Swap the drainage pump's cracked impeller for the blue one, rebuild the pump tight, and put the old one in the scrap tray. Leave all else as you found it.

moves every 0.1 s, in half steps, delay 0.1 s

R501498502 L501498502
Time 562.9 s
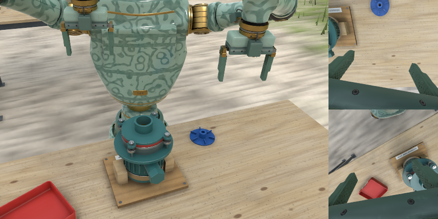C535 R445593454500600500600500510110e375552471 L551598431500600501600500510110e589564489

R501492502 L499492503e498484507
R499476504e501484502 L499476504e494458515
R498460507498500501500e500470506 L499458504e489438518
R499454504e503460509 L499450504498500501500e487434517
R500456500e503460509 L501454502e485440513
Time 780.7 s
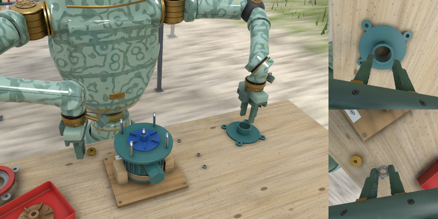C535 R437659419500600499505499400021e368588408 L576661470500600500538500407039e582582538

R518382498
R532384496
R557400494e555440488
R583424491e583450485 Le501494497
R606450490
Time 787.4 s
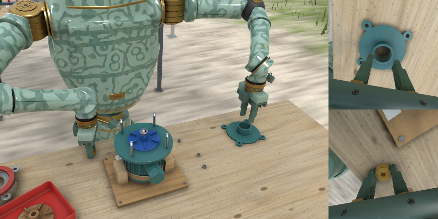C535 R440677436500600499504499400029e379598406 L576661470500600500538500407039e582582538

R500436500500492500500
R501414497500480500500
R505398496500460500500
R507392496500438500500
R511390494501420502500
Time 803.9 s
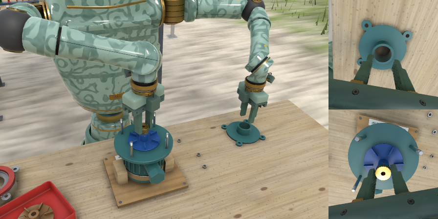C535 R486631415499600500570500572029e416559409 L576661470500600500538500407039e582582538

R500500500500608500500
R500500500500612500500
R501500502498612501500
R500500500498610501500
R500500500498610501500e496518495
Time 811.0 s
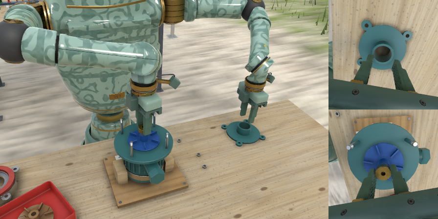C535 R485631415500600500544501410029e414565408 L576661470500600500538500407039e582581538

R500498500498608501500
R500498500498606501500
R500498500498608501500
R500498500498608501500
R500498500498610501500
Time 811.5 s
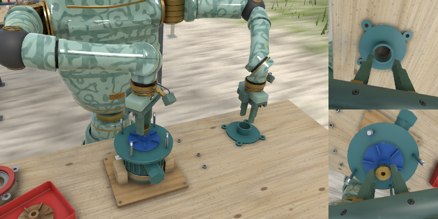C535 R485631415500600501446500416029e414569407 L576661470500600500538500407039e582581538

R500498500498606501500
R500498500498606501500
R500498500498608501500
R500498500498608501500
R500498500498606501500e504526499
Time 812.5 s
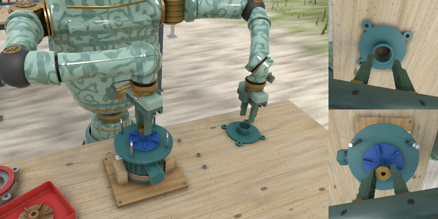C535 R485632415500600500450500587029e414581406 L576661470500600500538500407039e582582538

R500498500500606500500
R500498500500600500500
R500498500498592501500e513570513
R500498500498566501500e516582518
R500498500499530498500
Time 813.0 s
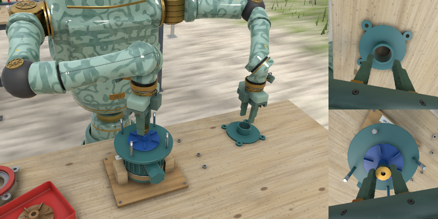C535 R485632415499600500543501590029e415591407 L576661470500600500538500407039e582581538

hold
hold
R500498500502500499513
hold
R501500502500498500500
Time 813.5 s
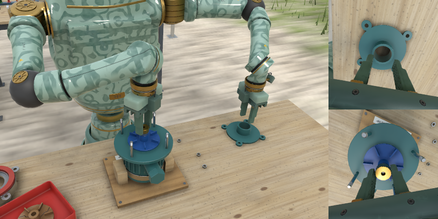C535 R485631415500600500555500583042e416596409 L576661470500600500538500407039e582581538

R499500503500468500500
R499500503500422500500
R498500501500394500500
R498498501500386500500
R501498502502384499500e493460492
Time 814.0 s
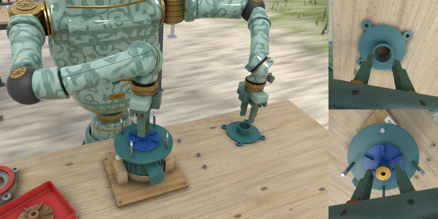C535 R485632415499600500509500600042e415592408 L576661470500600500538500407039e582581538

R501498502502386499500
R498498501500388500500
R498498501500388500500
R500500500502386499500
R500500500502386499500
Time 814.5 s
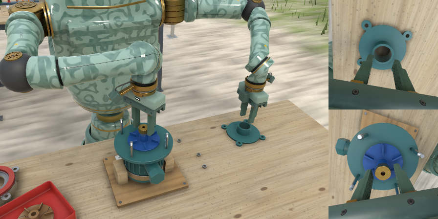C535 R485631415500600500416500554042e414583406 L576661470500600500538500407039e582582538

R498498501500386500500
R498498501500386500500
R501498502502386499500
R501498502502384499500
R500500500500386500500e498488501
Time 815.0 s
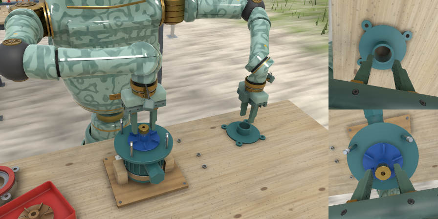C535 R485632415500600500414500450042e414575406 L576661470500600500538500407039e582582538

R498500501500386500500
R498498501502388499500
R501498502502388499500
R501498502499414498500
R500498500500462500500
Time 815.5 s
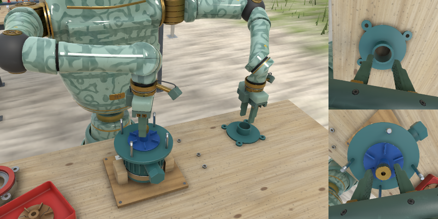C535 R485632415499600500504500400042e414570407 L576661470500600500538500407039e582582538

hold
R498500501500500500500
hold
R498498501500500500460
R500498500500500500460
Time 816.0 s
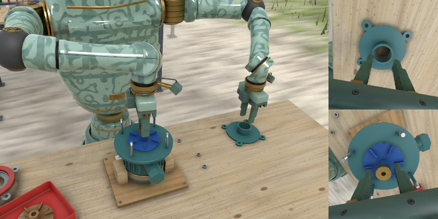C535 R485632415500600500521500402042e414569407 L576661470500600500538500407039e582582538

R500500500500502500470
R501500502500528500500
R501500502499572498500
R501500502499600498500
R500500500500606500500
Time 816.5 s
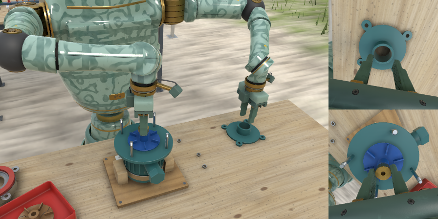C535 R485632415500600500495500400029e414570407 L576661470500600500538500407039e582582538

R500500500500606500500
R500500500500606500500
R500500500500606500500
R500500500498606501500e502526499
R500498500498606501500
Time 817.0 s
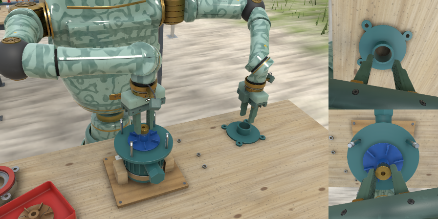C535 R485632415500600500413500451029e413575406 L576661470500600500538500407039e582582538

R500498500500608500500
R500498500500608500500
R500498500500608500500
R498498501500608500500
R498498501500606500500
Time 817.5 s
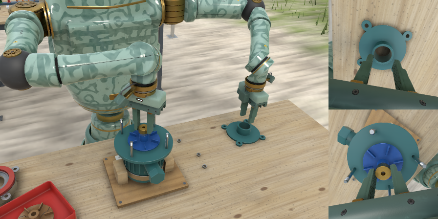C535 R485632415500600500413500549029e414582406 L576661470500600500538500407039e582582538

R498498501500608500500
R498498501500608500500e506532504
R498498501500608500500
R501498502500608500500
R501500502500578500500
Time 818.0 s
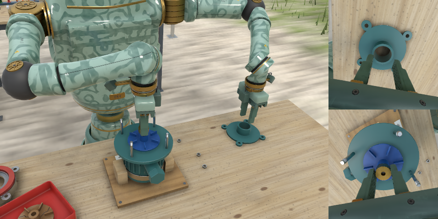C535 R485632415500600500496500600029e414590407 L576661470500600500538500407039e582582538

R501500502500536500500
hold
hold
R498500501500502500510
R498500501500502500509
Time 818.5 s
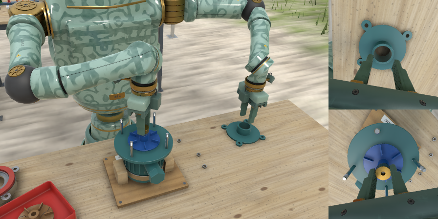C535 R485632415500600500530500595027e415592407 L576661470500600500538500407039e582582538

hold
hold
R500492500
R498472501500498500500
R489454499500488500500
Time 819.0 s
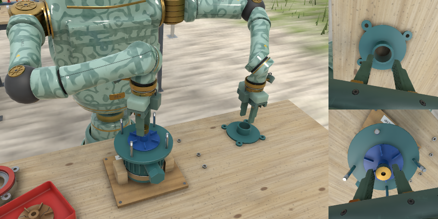C535 R485631415500600500531500595036e415592407 L576661470500600500538500407039e582582538

R458462495500454500500
R429482488500420500500
R411494486500404500500
R404500486501396502500
R404502486501394502500
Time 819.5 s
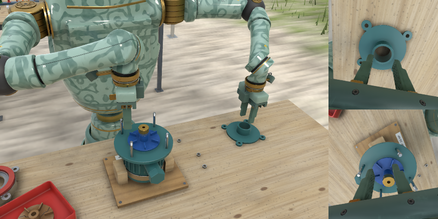C535 R472624413501600500479501598036e401584404 L576661470500600500538500407039e582582538

R404504486503394501500
R404508486503394501500
R406510485501394502500
R411516486500394500500
R413524487500394500500
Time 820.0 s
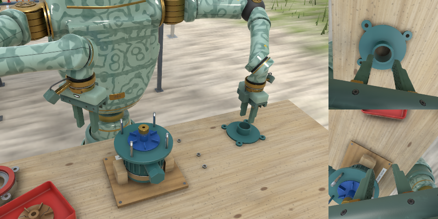C535 R446626408500600500406500534036e374578406 L576661470500600500538500407039e582582538

R413530487500394500500
R413536487501394502500
R415538486501394502500
R418540488500394500500
R416542488500392500500
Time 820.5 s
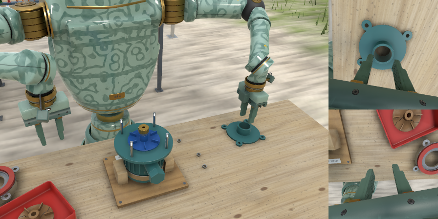C535 R422635403500600500421500439036e351577415 L576661470500600500538500407039e582582538

R416542488500394500500
R415544486500392500500
R415544486500392500500
R416542488500394500500
R420540487500396500500
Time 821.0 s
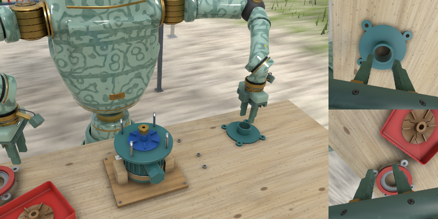C535 R399647399500600500511500401036e334580430 L576661470500600500538500407039e582582538

R422540488500400500500
R431534489500412500500
R447528493500430500500
R462518494500450500500
R480508496501474502500
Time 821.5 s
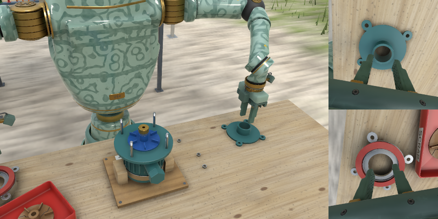C535 R380657396501600500579500439036e326582441 L576661470500600500538500407039e582582538

hold
R501500502498500501500
hold
hold
R500522500500502500500
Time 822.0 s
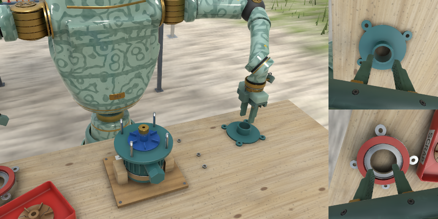C535 R377659395500600500588500453036e325582442 L576661470500600500538500407039e582582538

R502544499500504500500
R500548500
R501540502
R501530502
R500520500
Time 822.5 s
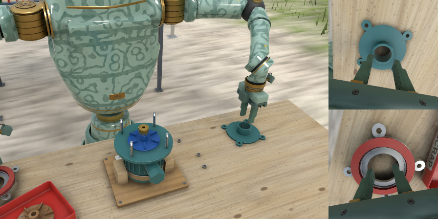C535 R377668395500600500587500452036e327584439 L576661470500600500538500407039e582582538

R500510500
hold
hold
hold
R498496501500500500524
hold
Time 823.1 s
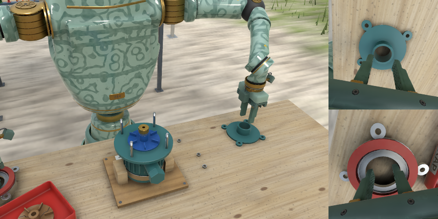C535 R377671395500600500587500452036e328584438 L576661470500600500538500407039e582582538

R500494500
R503490501
R503470501
R507448502
R525424504500498500500
